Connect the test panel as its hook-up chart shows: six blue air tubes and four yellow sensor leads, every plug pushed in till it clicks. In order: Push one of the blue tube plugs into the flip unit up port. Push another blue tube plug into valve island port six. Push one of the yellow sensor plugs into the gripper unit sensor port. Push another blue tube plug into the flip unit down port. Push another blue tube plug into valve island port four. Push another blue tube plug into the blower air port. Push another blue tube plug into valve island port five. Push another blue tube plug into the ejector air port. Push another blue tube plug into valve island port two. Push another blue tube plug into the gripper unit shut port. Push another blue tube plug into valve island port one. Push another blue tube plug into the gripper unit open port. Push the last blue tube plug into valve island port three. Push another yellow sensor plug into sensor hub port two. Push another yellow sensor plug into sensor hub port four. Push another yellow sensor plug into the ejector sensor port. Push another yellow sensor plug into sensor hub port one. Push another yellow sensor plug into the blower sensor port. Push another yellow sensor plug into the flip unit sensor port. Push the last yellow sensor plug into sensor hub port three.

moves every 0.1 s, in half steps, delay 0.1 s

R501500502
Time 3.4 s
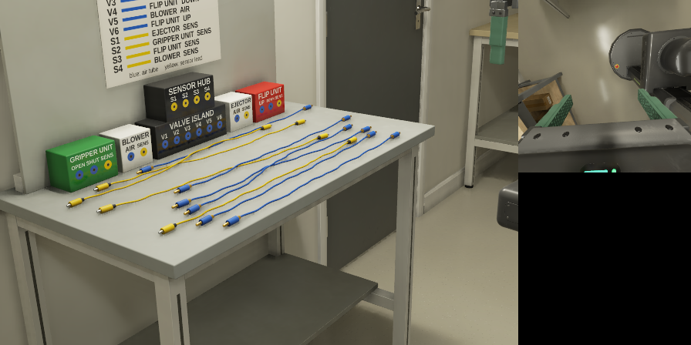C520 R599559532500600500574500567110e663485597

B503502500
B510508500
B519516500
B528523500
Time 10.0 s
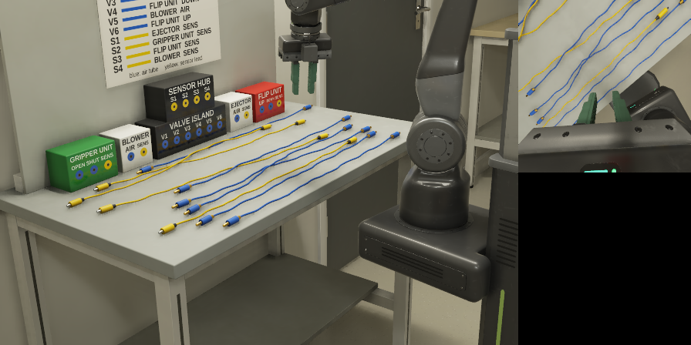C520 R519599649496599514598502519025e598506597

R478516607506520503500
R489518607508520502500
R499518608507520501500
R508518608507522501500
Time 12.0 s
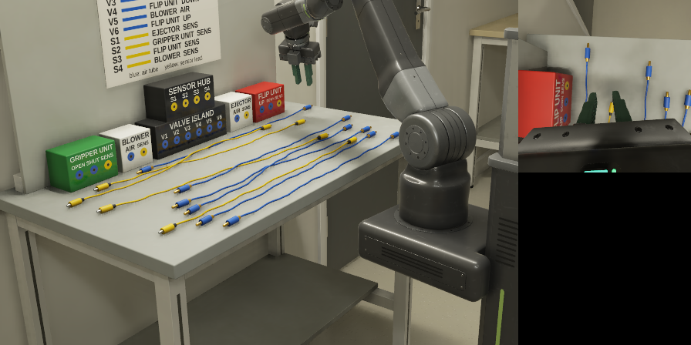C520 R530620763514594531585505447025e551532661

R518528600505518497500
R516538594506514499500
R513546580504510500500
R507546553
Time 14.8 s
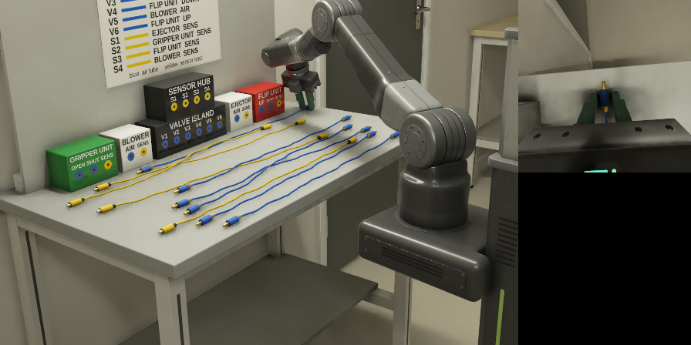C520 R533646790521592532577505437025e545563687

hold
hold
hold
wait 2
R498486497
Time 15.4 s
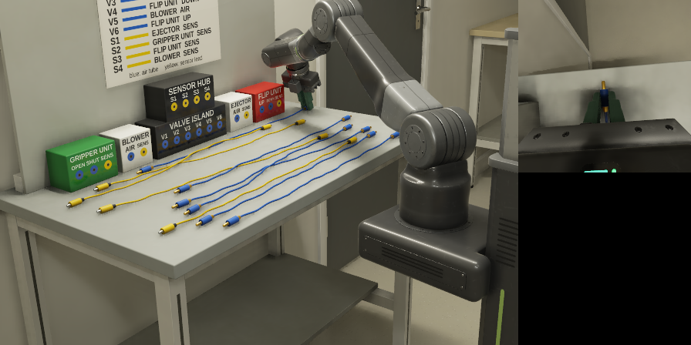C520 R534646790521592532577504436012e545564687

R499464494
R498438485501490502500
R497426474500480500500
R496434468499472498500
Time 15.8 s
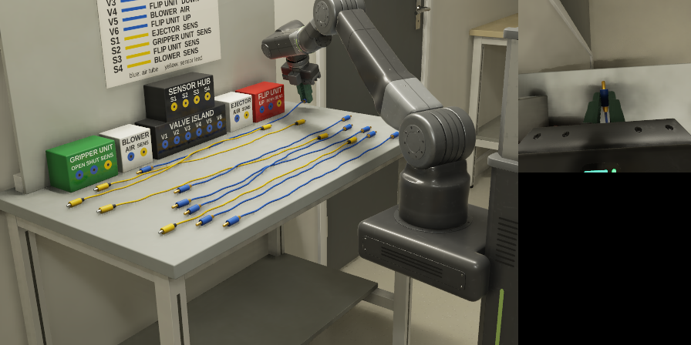C520 R533638788519592533580505441012e546559684

R493452467499466498500
R490464466500464500500
R489470460500464500500
R487476457499464498500
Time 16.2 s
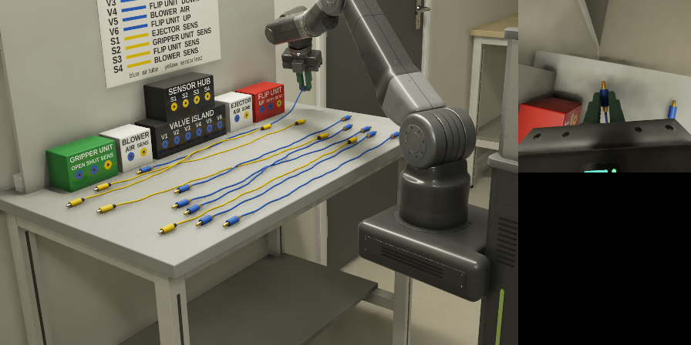C520 R531628781511592537592504462012e549546676

R486480455499464498500
R485486453499464498500
R484488452499464498500
R483494450499464498500
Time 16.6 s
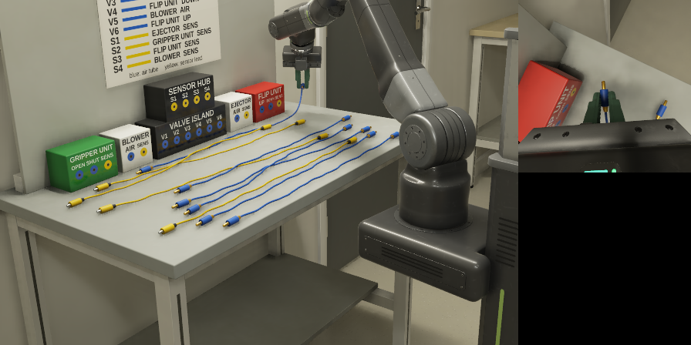C520 R529625772502593538599503488012e552537668

R484496452500464500500
R484498452500464500500
R484500452499464498500
R482502453499464498500
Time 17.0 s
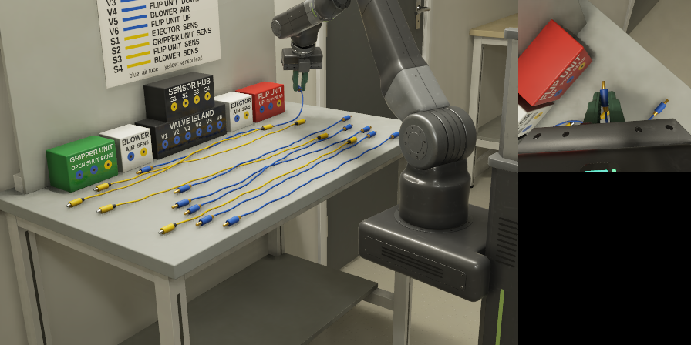C520 R525624761492592537599502516012e554530661

R482504453500464500500
R481506454500464500500
R477510456499464498500
R474516462499464498500
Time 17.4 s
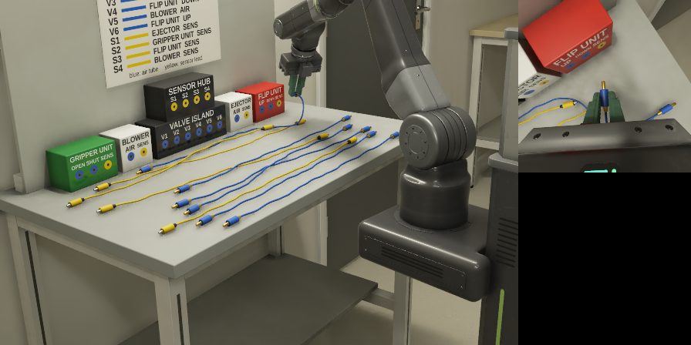C520 R521626752483593534591501542012e556526656

R474526471500464500500
R475534489500464500500
R474538508500464500500
R469538522500468500500
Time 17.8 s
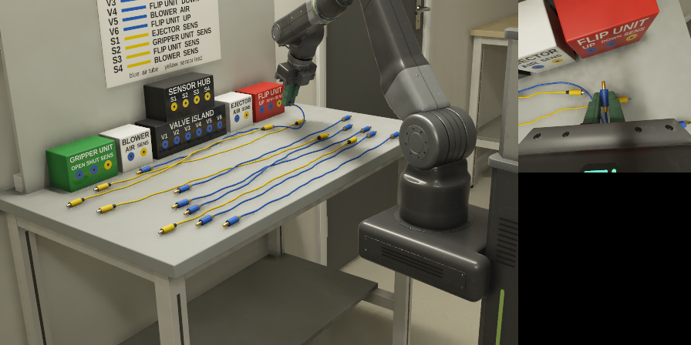C520 R515632748476593528576500564012e554527656

R464536530502472499500
R462524531502482499500
R466510526
R482500513
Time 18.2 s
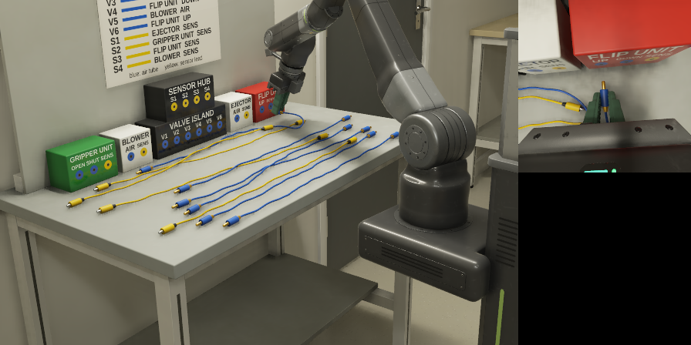C520 R507639754472593524564500577012e550535664

R495498503
hold
hold
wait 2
R502498499
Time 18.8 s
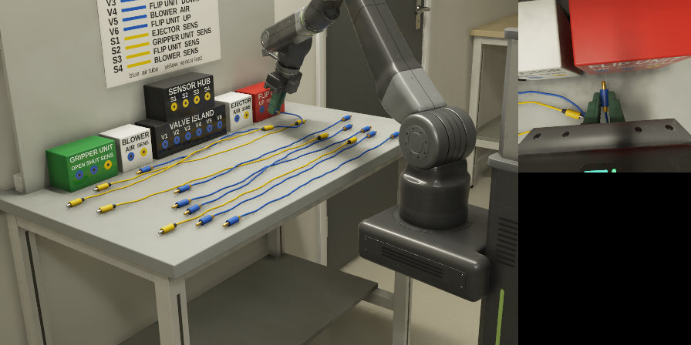C520 R506639755472593524564500576012e548536666

hold
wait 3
R491498505500498500500
R484498512
R480498514
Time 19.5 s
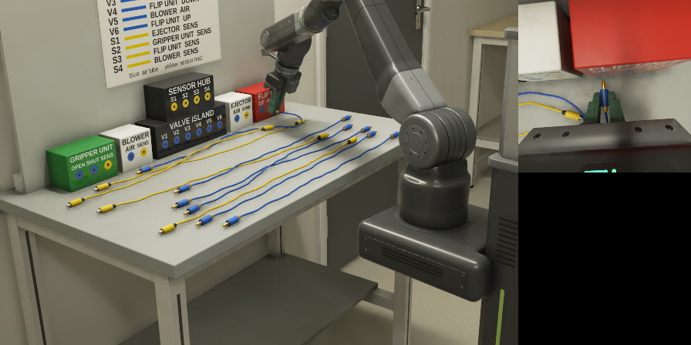C520 R505639756472593524564500577012e548537666

R482496513
R484496512
R482498513
R481498515
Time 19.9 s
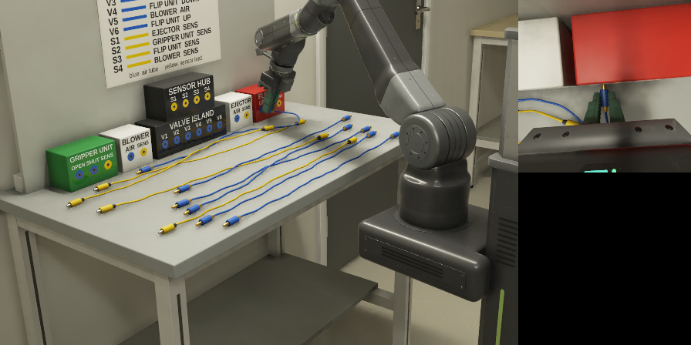C520 R501639759472593523564500577012e546540668

R479498516
hold
R489498509
R497498502
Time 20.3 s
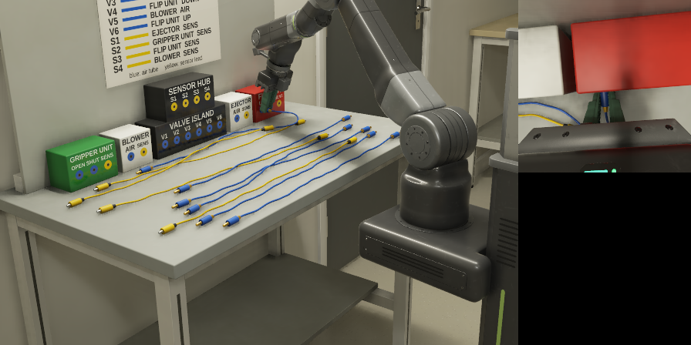C520 R500639760473594522564500577012e544542670

R502498496
R504498495
hold
hold
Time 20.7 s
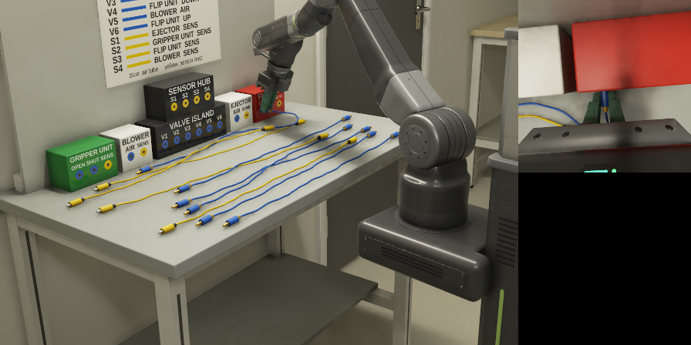C520 R500639760472593524564500577012e545541669

R502498496500500500514
hold
hold
hold
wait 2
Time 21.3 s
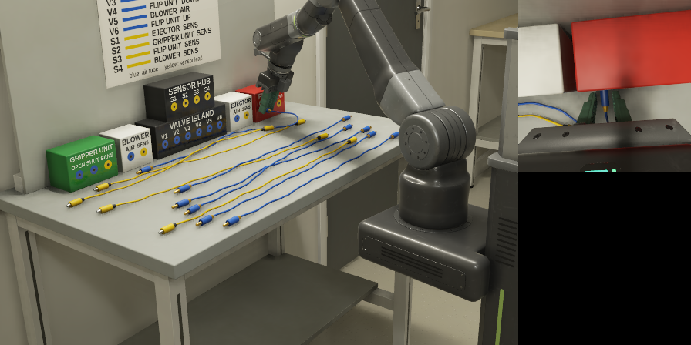C520 R500639760472593524564500577026e545541669

R505490493
R515478482
R524460466500498500500
R529446447499496498500
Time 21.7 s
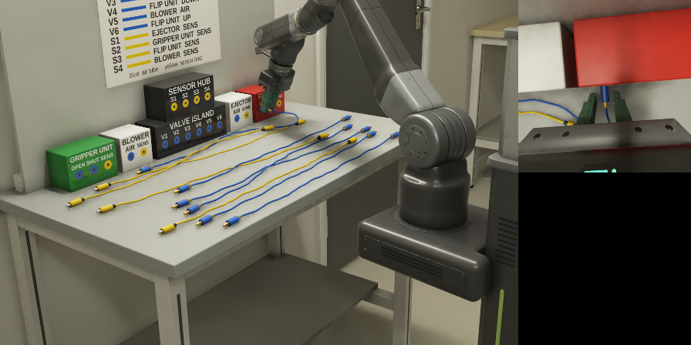C520 R502637758472593524564500577026e546539667

R522440430499488498500
R504446417501478497500
R482458411502472495500
R463474411501468493500
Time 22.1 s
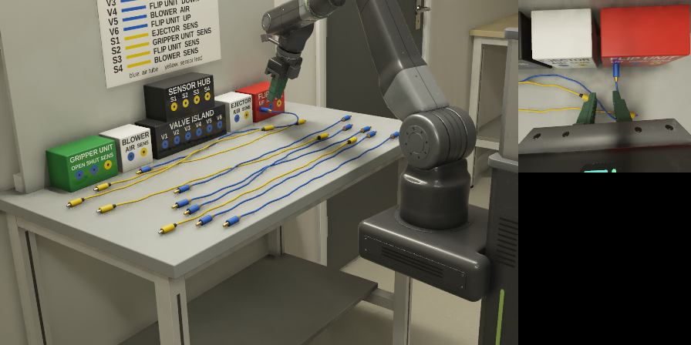C520 R506626745471593522557499582026e552527655

R449486414501464493500
R441494416501464493500
R436496419502464495500
R436500419502464495500
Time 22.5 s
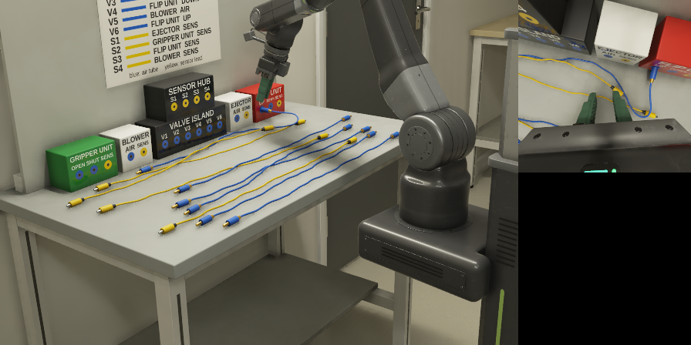C520 R496622726471594515534495594026e551522645

R437500421503464494500
R437498421504464495500
R437498421504464495500
R437498421504464495500
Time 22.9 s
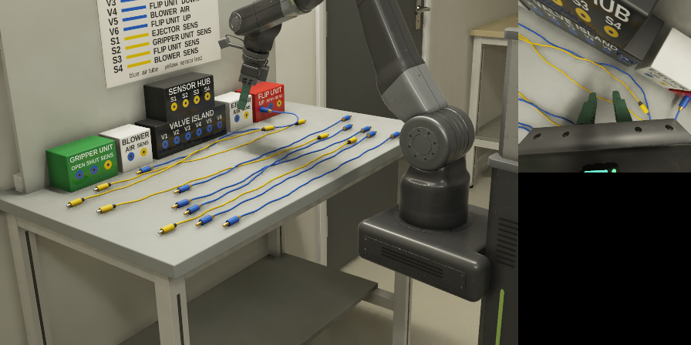C520 R482622709472595510508492599026e546521638

R434500420502464496500
R434500420503464498500
R437498421505464497500
R437498421505464497500
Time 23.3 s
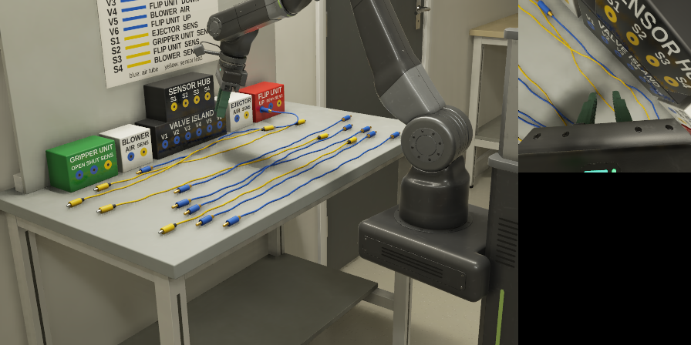C520 R468623692473596506481489597026e541521631

R437498421505464497500
R437500421506464499500
R435500422506464499500
R435502422504464500500
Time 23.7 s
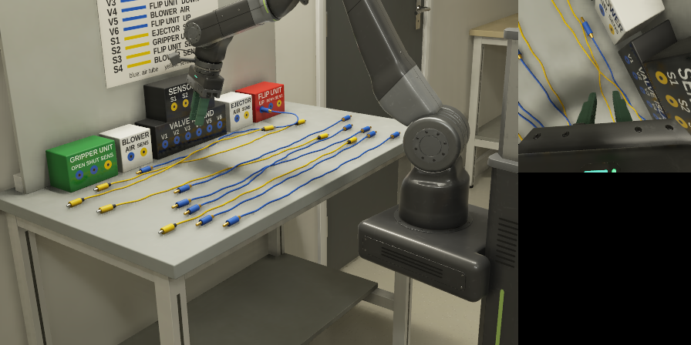C520 R454622675474597503455485588026e535522625

R433508426504464500500
R429518435506466499500
R429534451504470500500
R431550472503478501500
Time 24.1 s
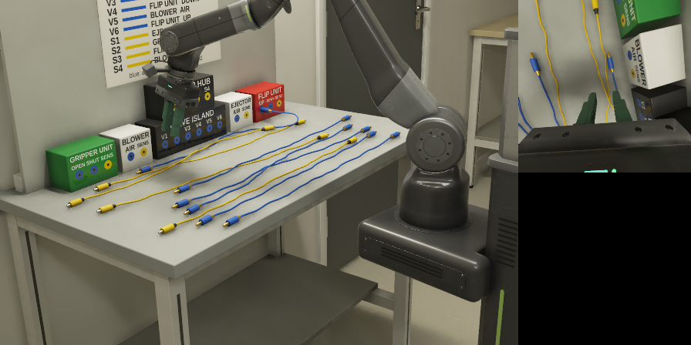C520 R439625660475597500433483572026e526526619

R445552492501486502500
R464544505501494502500
R482526508501498502500
R496510505
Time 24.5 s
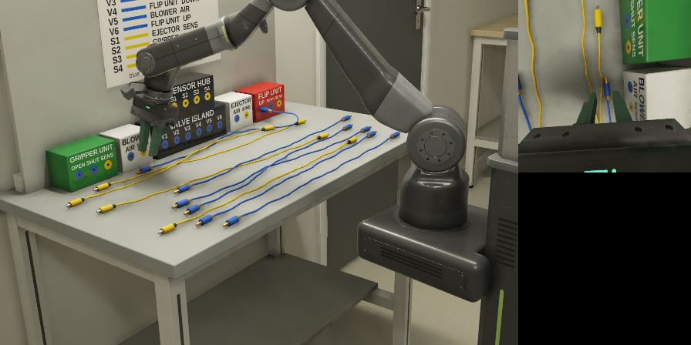C520 R426635656475597499425482564026e515535620

hold
hold
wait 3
R504498502
hold
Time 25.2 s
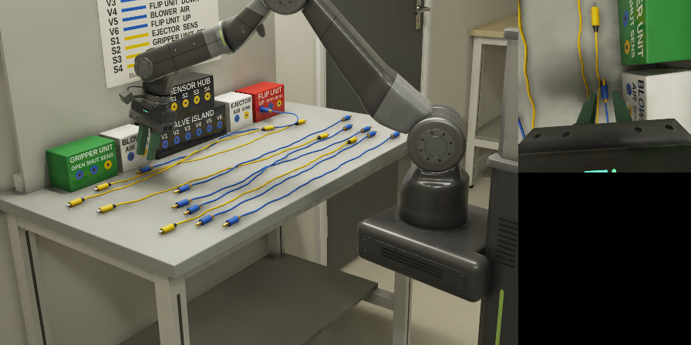C520 R425637657475597499425481564026e514537621

hold
hold
R515502514500500500487
R526510529
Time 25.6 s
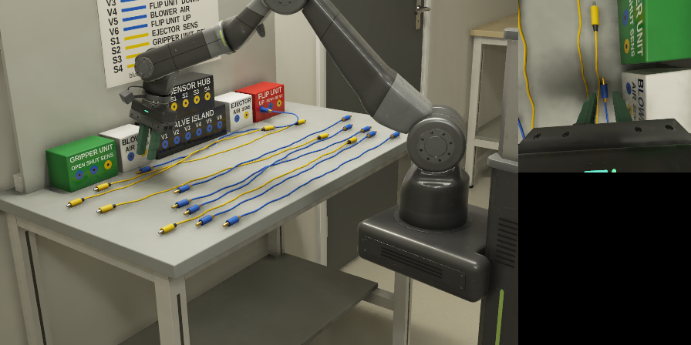C520 R426637657475597499425481564026e514537621

R531516538
R528520537
R518526527501502502500
R505530513
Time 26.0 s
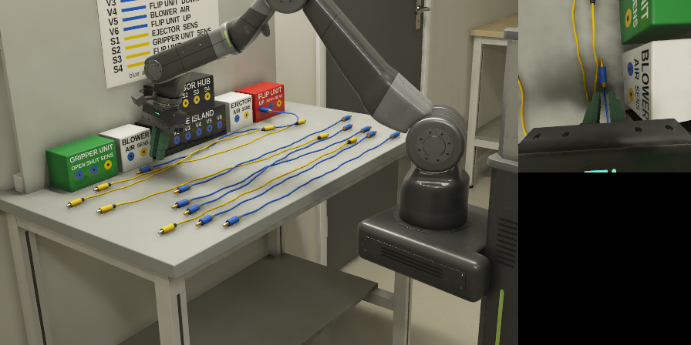C520 R431641665475597499425481564013e515537625

R500524504500500500500
R501512502
R504502500
R505498497500500500507
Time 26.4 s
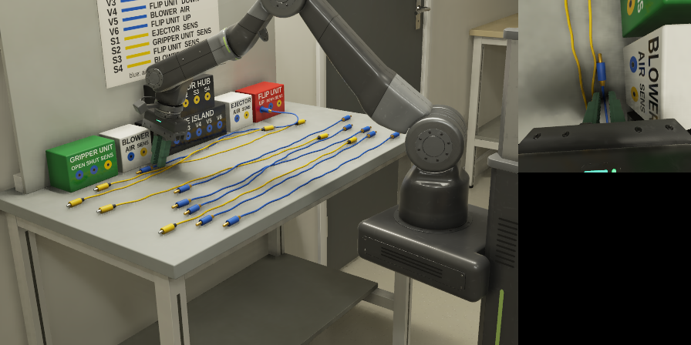C520 R431646666475597499426481564013e513539626

hold
hold
hold
hold
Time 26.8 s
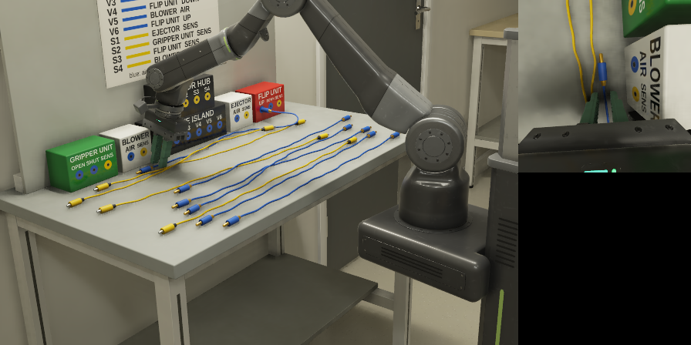C520 R431646666475597499426481564020e513539626

hold
R501500497
R494500490
R485498478
R481498474
